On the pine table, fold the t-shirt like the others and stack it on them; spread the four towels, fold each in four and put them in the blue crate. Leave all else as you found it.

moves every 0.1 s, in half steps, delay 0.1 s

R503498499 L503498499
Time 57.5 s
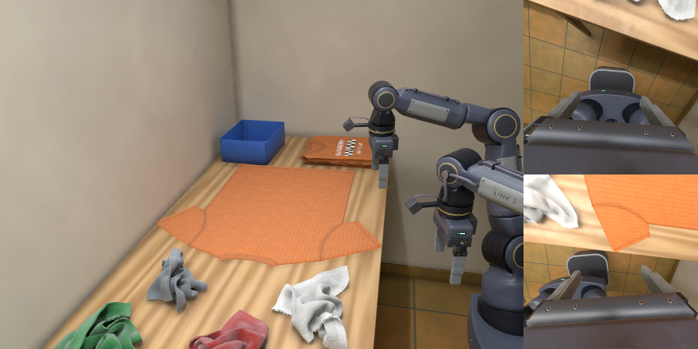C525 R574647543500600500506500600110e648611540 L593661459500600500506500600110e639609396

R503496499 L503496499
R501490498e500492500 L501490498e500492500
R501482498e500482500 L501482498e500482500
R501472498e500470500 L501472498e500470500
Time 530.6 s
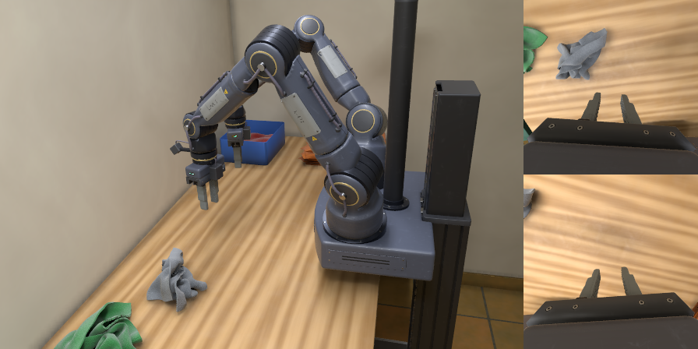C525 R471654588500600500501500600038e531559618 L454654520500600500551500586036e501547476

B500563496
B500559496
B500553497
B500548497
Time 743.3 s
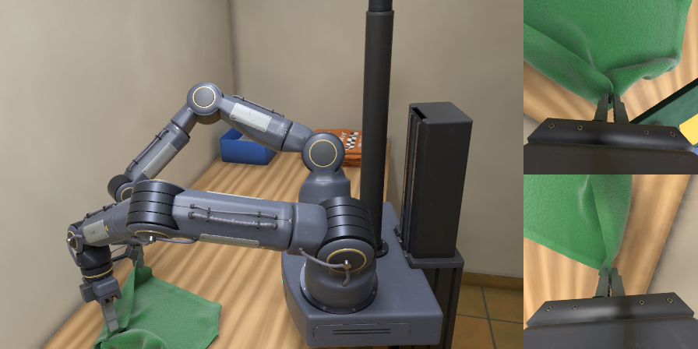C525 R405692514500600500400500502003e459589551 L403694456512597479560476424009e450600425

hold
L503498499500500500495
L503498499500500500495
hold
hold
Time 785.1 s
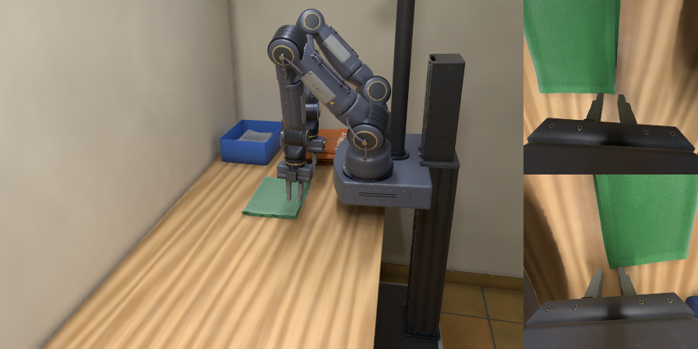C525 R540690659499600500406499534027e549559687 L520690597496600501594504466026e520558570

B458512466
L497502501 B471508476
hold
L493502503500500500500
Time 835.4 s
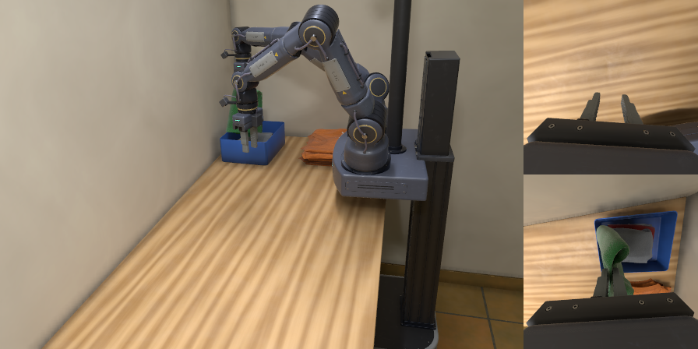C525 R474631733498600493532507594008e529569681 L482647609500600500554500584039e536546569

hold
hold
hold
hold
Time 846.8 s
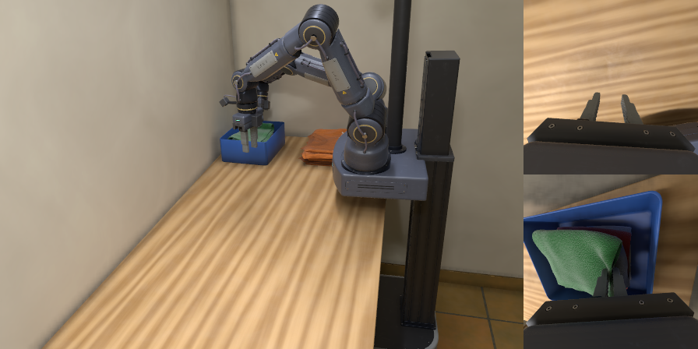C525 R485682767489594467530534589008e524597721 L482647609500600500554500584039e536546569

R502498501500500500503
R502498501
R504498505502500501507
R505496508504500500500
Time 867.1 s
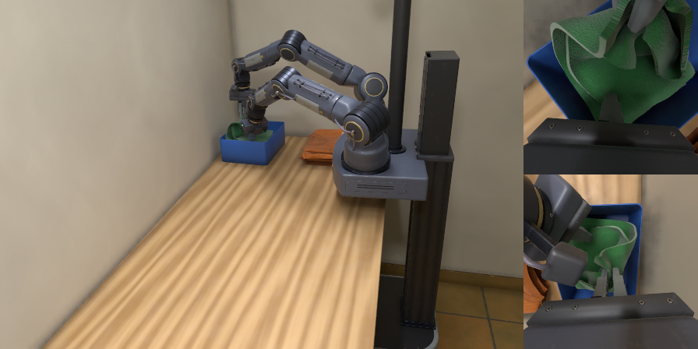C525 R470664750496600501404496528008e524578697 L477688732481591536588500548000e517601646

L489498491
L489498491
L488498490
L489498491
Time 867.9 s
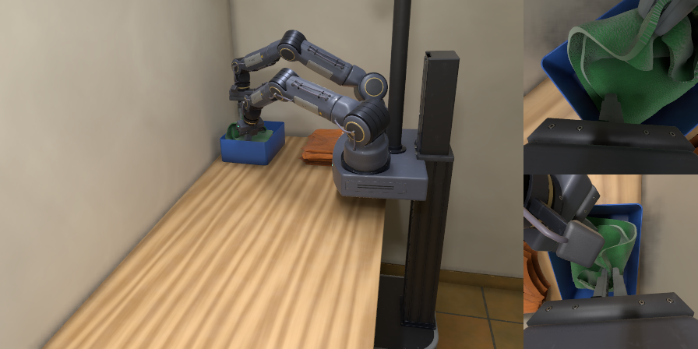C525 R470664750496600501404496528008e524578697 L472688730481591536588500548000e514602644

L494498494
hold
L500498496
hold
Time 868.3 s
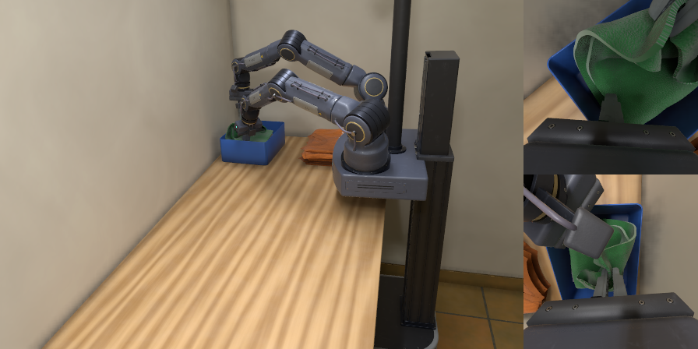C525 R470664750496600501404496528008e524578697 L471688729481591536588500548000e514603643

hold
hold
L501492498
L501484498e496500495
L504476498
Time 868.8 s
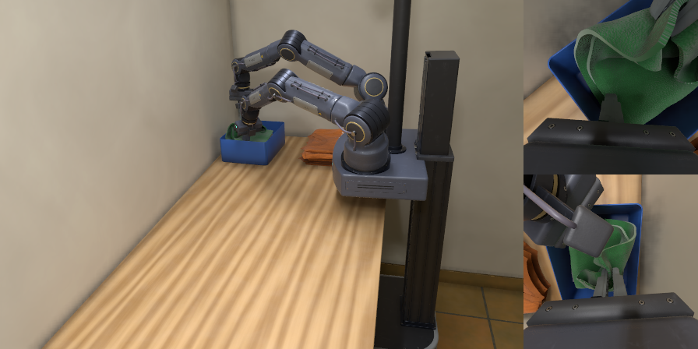C525 R470664750496600501404496528008e524578697 L470687729481591536588500548000e514602643

L508474498
L515476503
L525484506
L530490509
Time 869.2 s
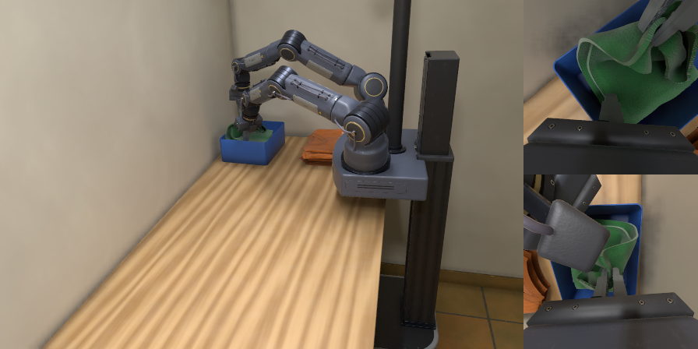C525 R470664750496600501404496528008e524578697 L473682730481591536588500548000e514599643

L533494512
L533498512
L534500510
L531504508
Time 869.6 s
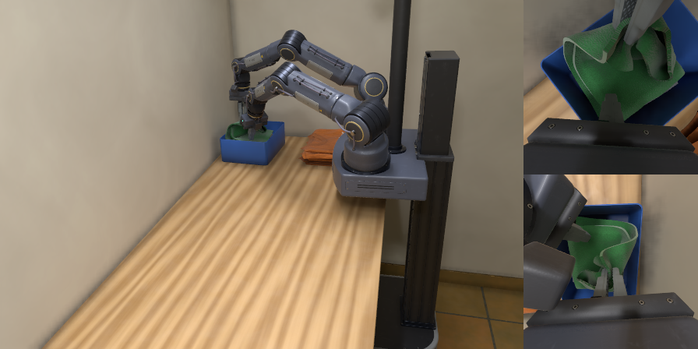C525 R470664750496600501404496528008e524578697 L479682732480591536588500548000e517596645

L529510507
L519520503
L514528500
L508528498
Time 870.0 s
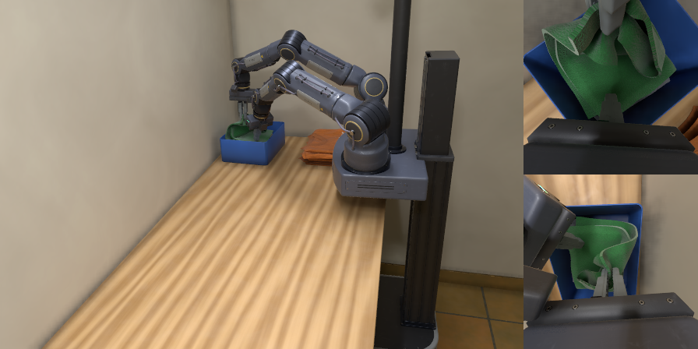C525 R470664750496600501404496528008e524578697 L483685734480591536588500548000e519597647

L504524498
L501516498
L501512498
L501506498
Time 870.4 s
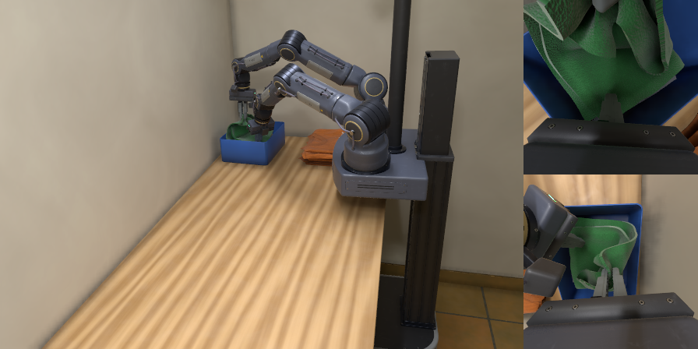C525 R470664750496600501404496528008e524578697 L484690734481591536588500548000e519600648

hold
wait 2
L499500497
L498500496
L495498492
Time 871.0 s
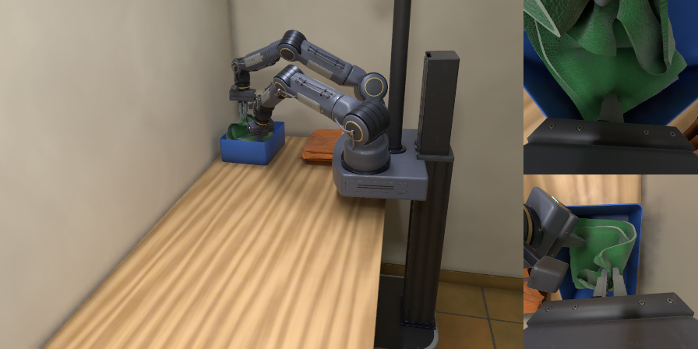C525 R470664750496600501404496528008e524578697 L483691734481591536588500548000e519600648

L494498491
L491498492
L491500492
L489498491
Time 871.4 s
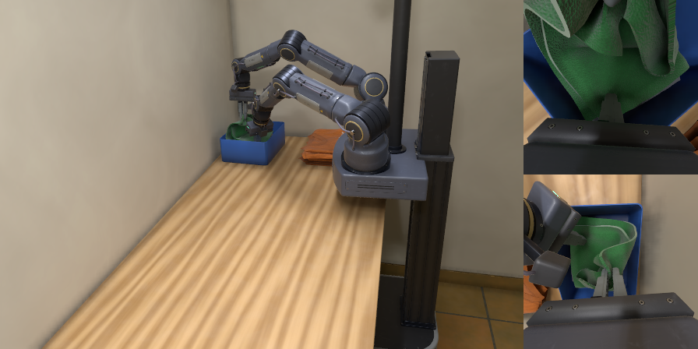C525 R470664750496600501404496528008e524578697 L482691733481591536588500548000e518600647

L489498491
L489498491
L491500492
L491498492
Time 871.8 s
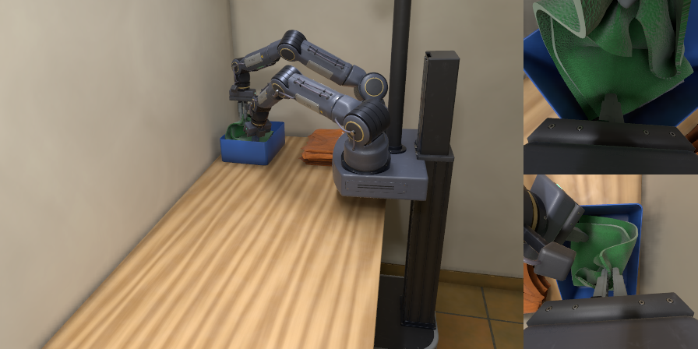C525 R470664750496600501404496528008e524578697 L480690732481591536588500548000e517600646

L491498492
L491498492
L491500492
L495500492
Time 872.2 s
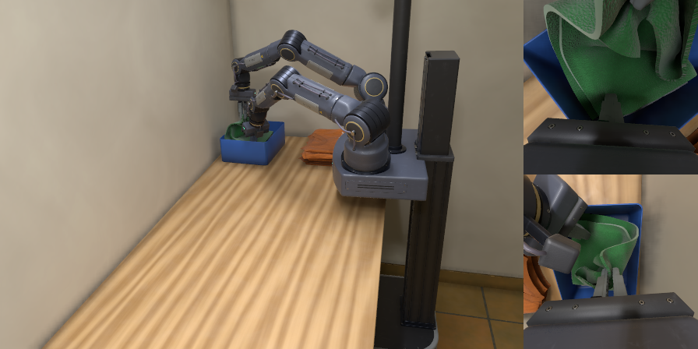C525 R470664750496600501404496528008e524578697 L478690730481591536588500548000e516601645

L497498493
hold
hold
L501500498
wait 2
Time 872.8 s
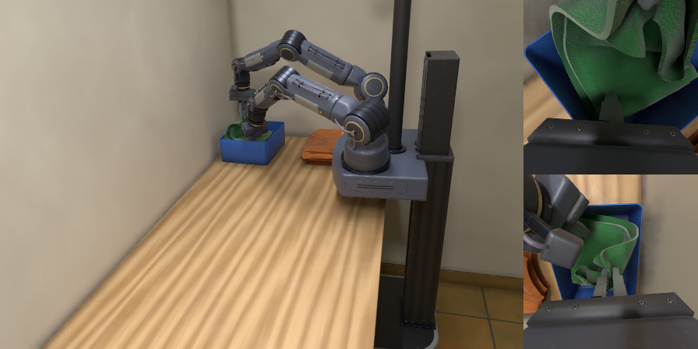C525 R470664750496600501404496528008e524578697 L477690730481591536588500548000e515601644

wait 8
L501492498
L501484498
L502474497
L502468497
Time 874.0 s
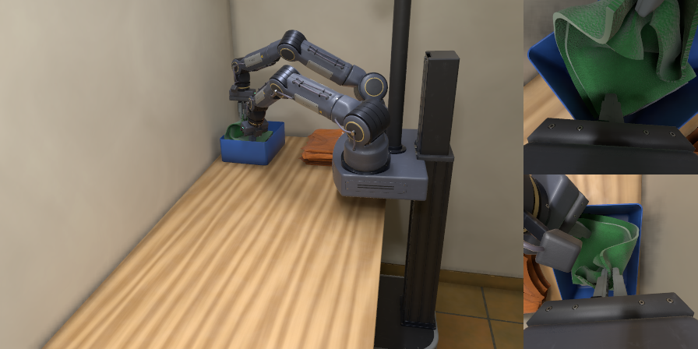C525 R470664750496600501404496528008e524578697 L477688730481591536588500548000e516599644

L501462498
L502460497
L502458494
L499458490
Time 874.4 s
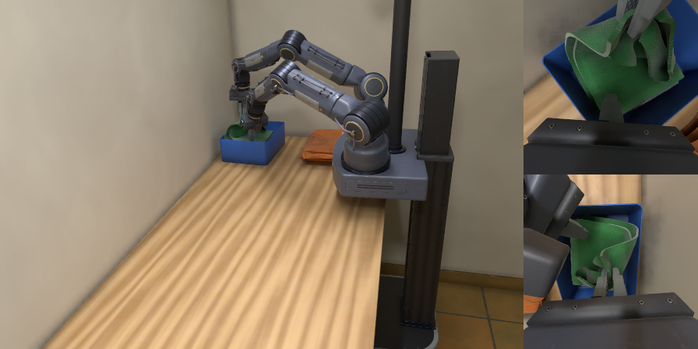C525 R470664750496600501404496528008e524578697 L477680730480591536588500548000e516594642

L499464490
L498470492
L498478492
L498482492
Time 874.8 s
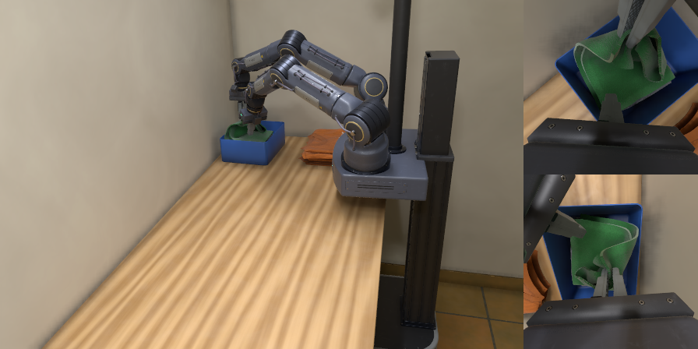C525 R470664750496600501404496528008e524578697 L477674728480591536588500548000e516590640

hold
hold
hold
L502490494
L503484488500500500510
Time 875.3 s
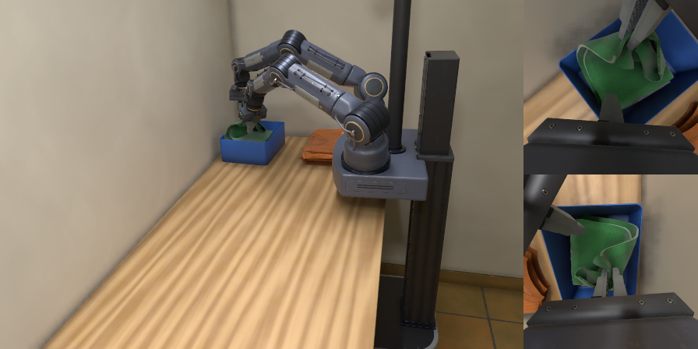C525 R470664750496600501404496528008e524578697 L476673728481591536588500548000e516589640

L504478483500498500506
R505498496 L505476477500500500507
L506470473
R505498496 L508470469500500500504
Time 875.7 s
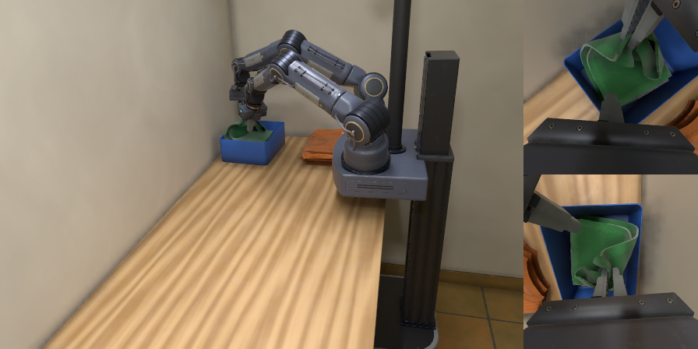C525 R470664750496600501404496528008e524578697 L477669724480591536588500548004e516583636

R506500494 L509472468
R509500494 L509474468500500500506e495472471
R513504491501500503500 L511476464e496472466
R516506486502500504500 L514478464500500500503
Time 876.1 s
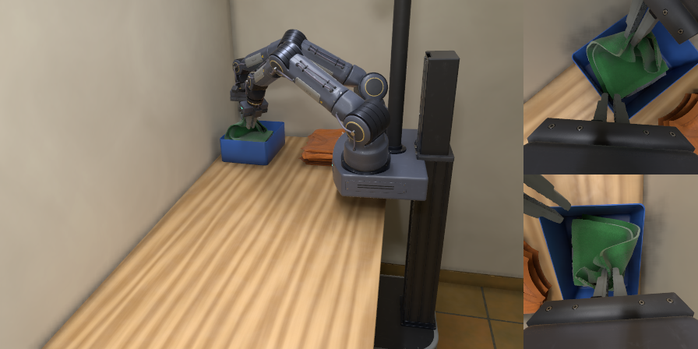C525 R471664749496600501404496528008e525577696 L478663718480591536588500548010e516576629

R520510484 L517480463
R520510484501502503500 L515480465500500500504
R520514484501502503500 L514482464
R519514479501502503500 L515482462500500500503
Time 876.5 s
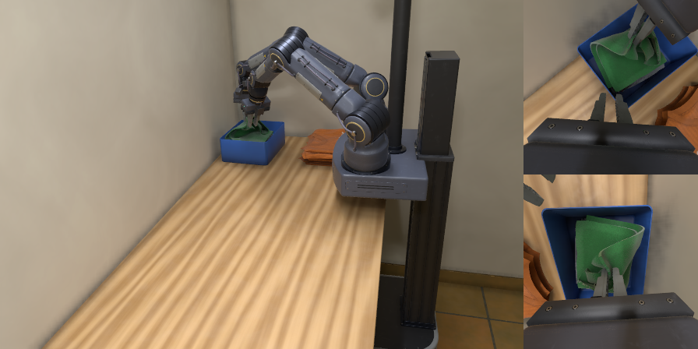C525 R475667747494600502404494528008e526574693 L481660711480591536588500548017e517569624

R516516475501504503500 L515480462
R516520472501506503500 L517480463500500500505
R514524471501506503500 L517484463
R512526470501504503500 L515486465500500500505
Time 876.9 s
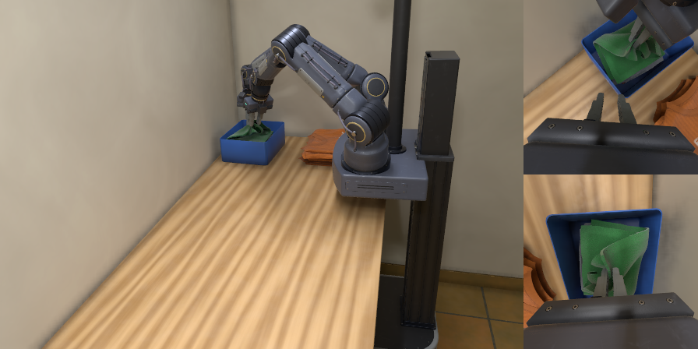C525 R478671742492600502405492531008e527572689 L484656704480591536588500548025e519563617

R508524469501504503500 L513486465
R506526468501506503500 L512486467500500500504
R504524472501508503500 L511488472
R503520476499506502500e495506492 L510490478
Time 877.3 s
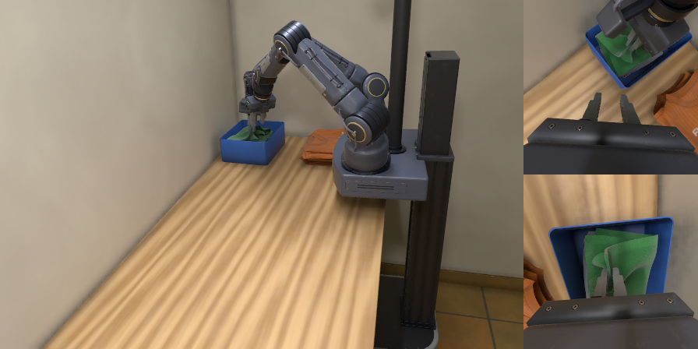C525 R479677736490599503407490534008e527573685 L486653697480591536588500548034e521559612

R501514484500504500500e497504498 L507492485
R500510488500504500500 L505494489
hold
R502500497
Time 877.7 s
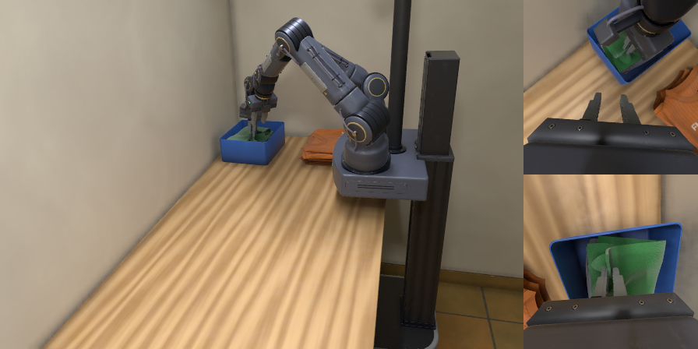C525 R479680733490599503408489537008e526573685 L487652694480591536588500548034e521558610

hold
hold
hold
hold
L503500499
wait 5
R501500498500500500505
hold
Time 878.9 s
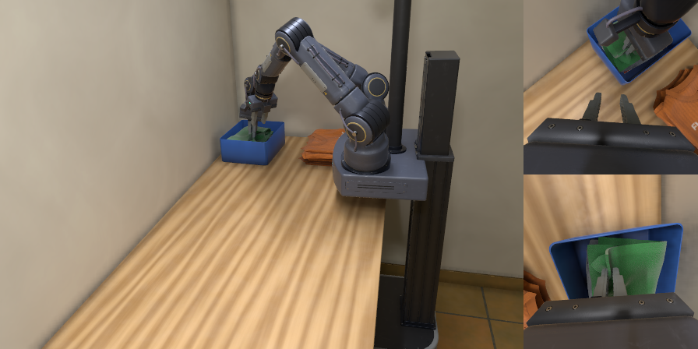C525 R479680733490599503408489537008e526573685 L487652694480591536588500548034e521558610

R502500497500500500509
R502500497
R502500497500500500507
R504498498
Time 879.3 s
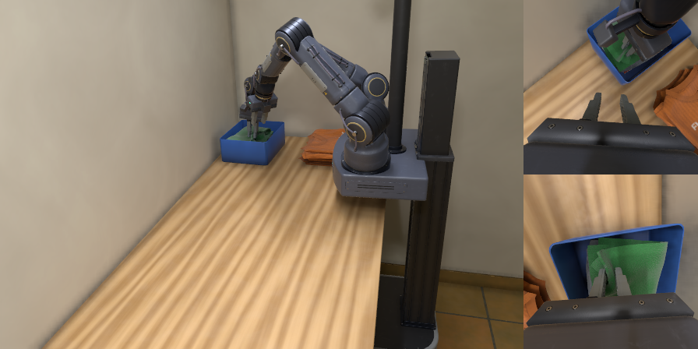C525 R479680732490599503408490537024e526573685 L487652694480591536588500548034e521558610

R507498497500500500507
R508496495
R508496495
R507488497
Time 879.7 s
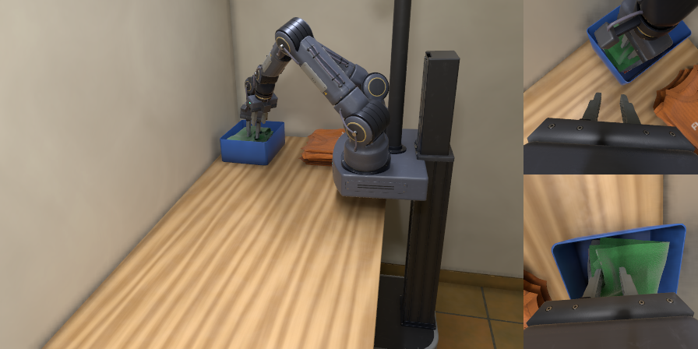C525 R480680732490599503408490537031e527573684 L487652694480591536588500548034e521558610

R504478498500500500503
R504472498
R504474498
R504480498
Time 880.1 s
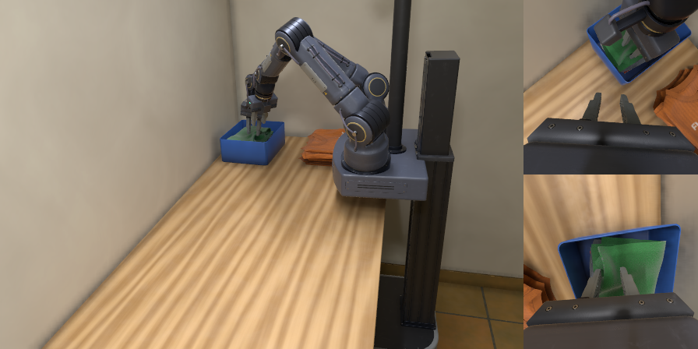C525 R480676732490599503408490537034e528570683 L487652694480591536588500548034e521558610

R503484499
R501490498
R501494498
hold
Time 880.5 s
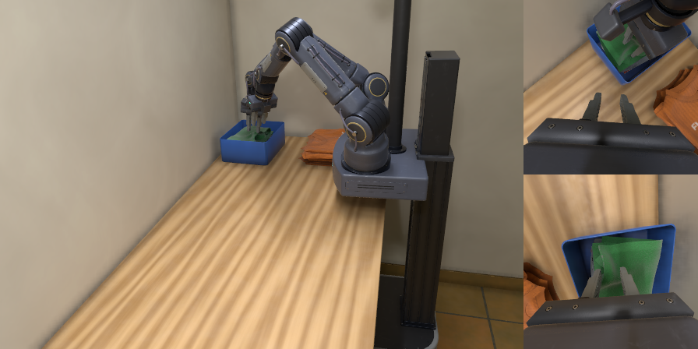C525 R481674732490599503408490537034e529569683 L487652694480591536588500548034e521558610

hold
R502484497500502500500
R503468495500504500503
R504444493498504499500
R505430492499506497504
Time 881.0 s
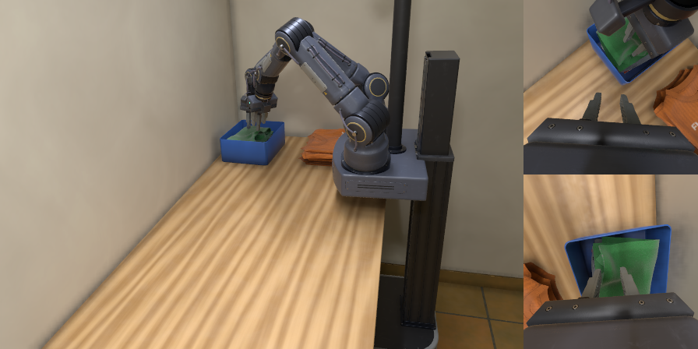C525 R481668731490600503409490539034e531566681 L487652694480591536588500548034e521558610

R505420489499506497500
R505424489498506496500
R506440494498506496500
R505462496
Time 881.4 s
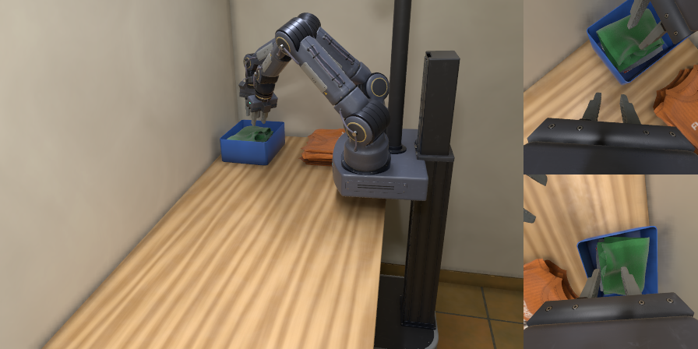C525 R482653730493600502410493543038e536561678 L487652694480591536588500548034e521558610

R502482497
hold
hold
hold
hold
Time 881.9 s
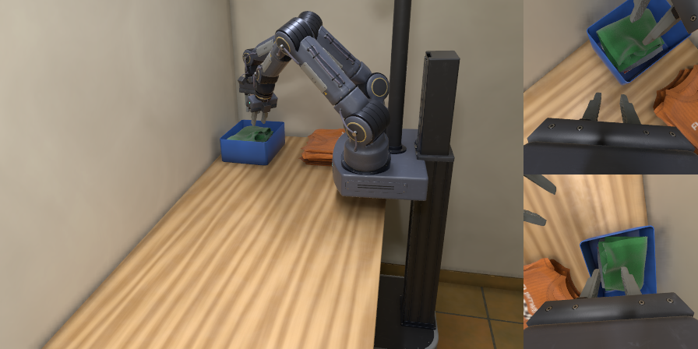C525 R482651729493600502410493544038e537561678 L487652694480591536588500548034e521558610

hold
R505500503500508500500
R507500507500514500500
R510502514498522499500
R513504518499526497500
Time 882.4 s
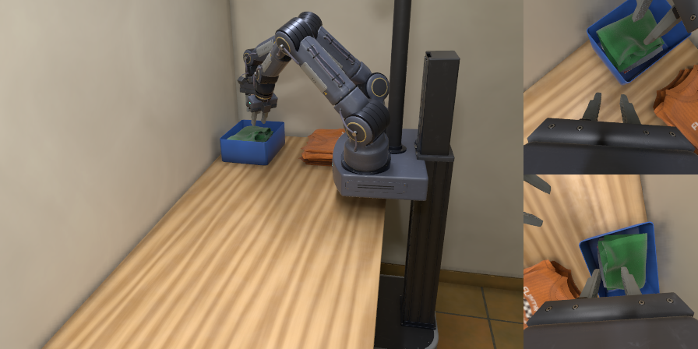C525 R483652731494600502415494552038e536561678 L487652694480591536588500548034e521558610

R513506520499532497500
R513506520498536499503
R515508521497538498500
R516508522498538496500e487514513
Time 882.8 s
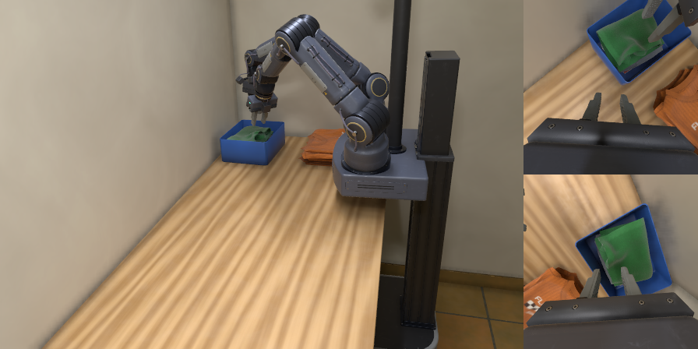C525 R485653736496600502430496571040e534564679 L487652694480591536588500548034e521558610

R515510521498538496500
R513508520498536499500
R511510519498536499500
R513510518499536497500
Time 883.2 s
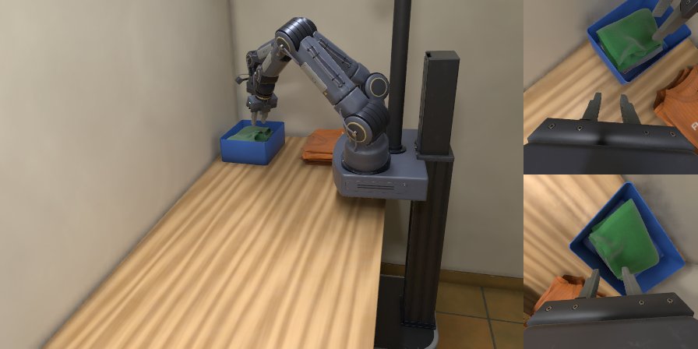C525 R488656740498600501451498587041e531567681 L487652694480591536588500548034e521558610

R513512518499536497500
R513512518498536499500
R514512516498536499500
R514512516500538500503
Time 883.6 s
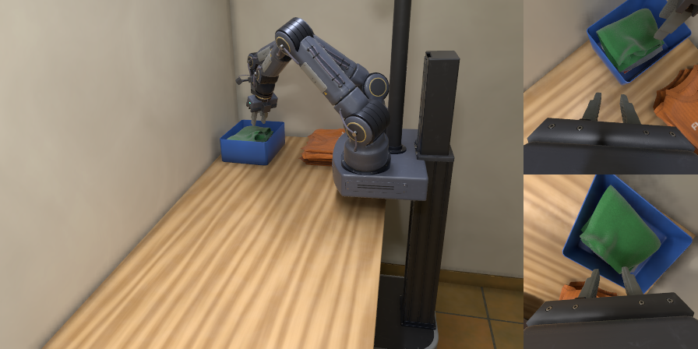C525 R490658744500600500475500597041e528570682 L487652695480591536588500548034e521558610

R512514515500538500500
R509514515500536500500
R509514515500536500500
R512516515500536500500
